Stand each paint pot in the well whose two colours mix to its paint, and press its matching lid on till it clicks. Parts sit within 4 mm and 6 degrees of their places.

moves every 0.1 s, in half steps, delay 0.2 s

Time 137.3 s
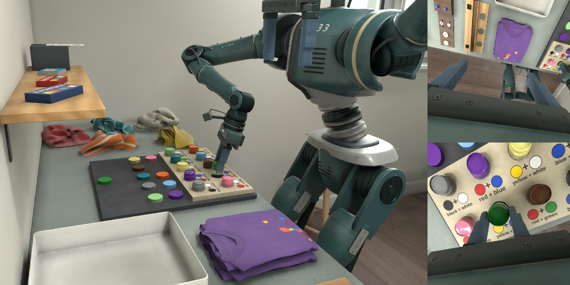C517 R505609535469595495483500599037e485531599 L532515425499600500463500593110e606465410

R500520500
R500520500
R500516500
R500510500
hold
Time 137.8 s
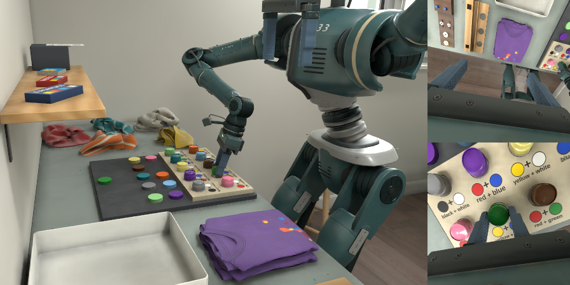C517 R505613535469595495483500599037e485533598 L532515425499600500463500593110e606465410

hold
hold
R500500500500500500510
R500500500500500500507
hold
hold
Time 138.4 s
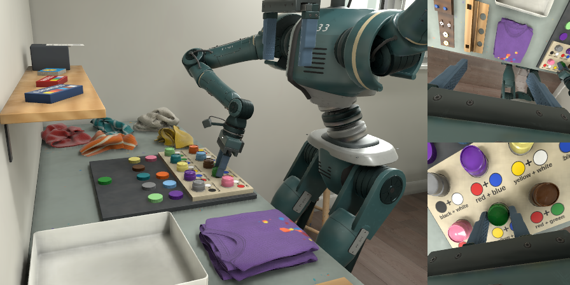C517 R505614535469595495483500599044e485534598 L532515425499600500463500593110e606465411

R500492500500500500511
R498478500
R486458495500500498500
R467440486500500494500
R444442478501500490500
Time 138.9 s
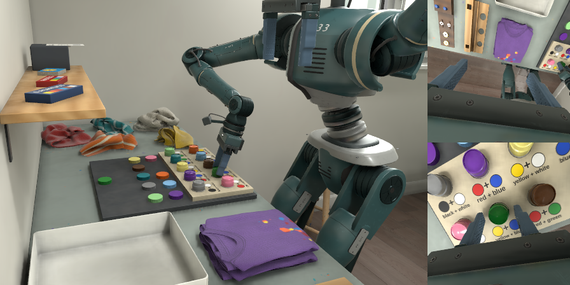C517 R504609535470595495483500599055e485531599 L532515425499600500463500593110e606465411

R424460471503500486500
R411482468503500484500
R407498467503500484500
R407510465503500484500
R407518465503500486500
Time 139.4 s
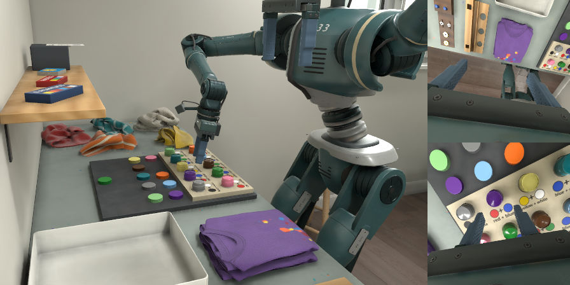C517 R487600529481598497483500599055e483521601 L532515425499600500463500593110e606465411

R409524468503500486500
R411528468503500486500
R422532472501500486500
R434532477501500490500
R453526483502500494500
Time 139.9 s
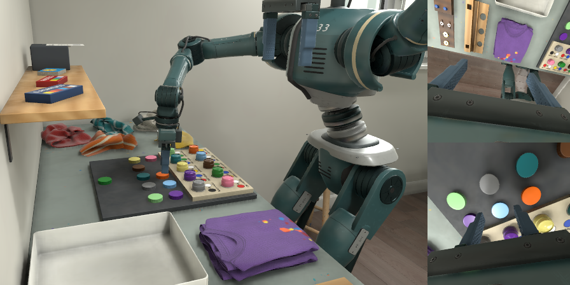C517 R463606520495600499483500599055e481523590 L532515425499600500463500593110e606465411

R471520490
R486512497500500498500
R494506500
hold
hold
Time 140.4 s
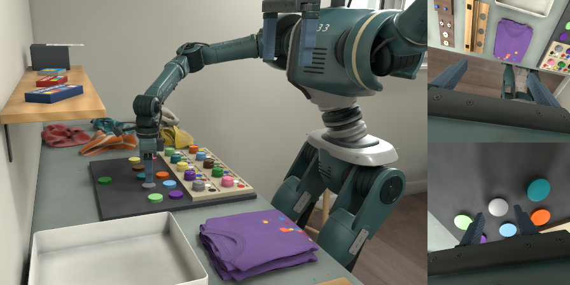C517 R454611516501600500483500599055e481528581 L532515425499600500463500593110e606465411

R500518500
R500536500
R502538500
R500524500500500500474
R500510500
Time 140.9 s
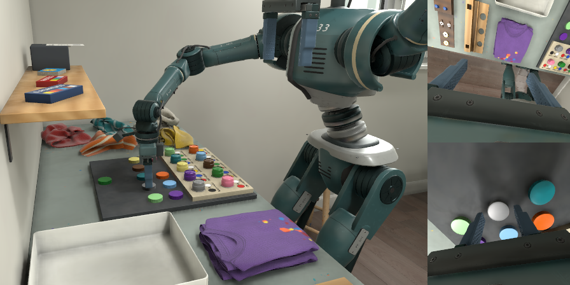C517 R454617516501600500483500599055e482531580 L532515425499600500463500593110e606465411

R502504500
hold
hold
hold
R504486500
R512470499
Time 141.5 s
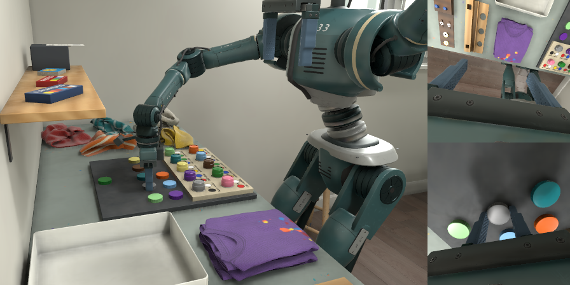C517 R454618516500600500483500599039e482532579 L532515425499600500463500593110e606465411

R534452494
R559444488e493460517
R581452482
R591466481
R597480479500500500500
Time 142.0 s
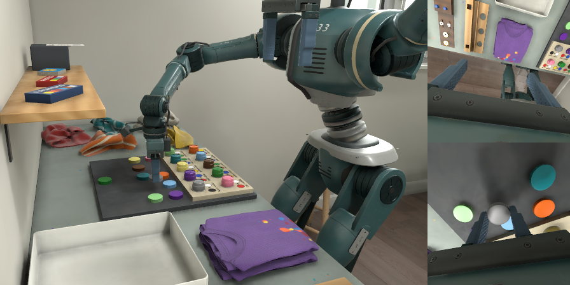C517 R461609515500600500483501599039e481526583 L532515425499600500463500593110e606465410

R595488479
R585498482
R569506485
R545512491
R524514494
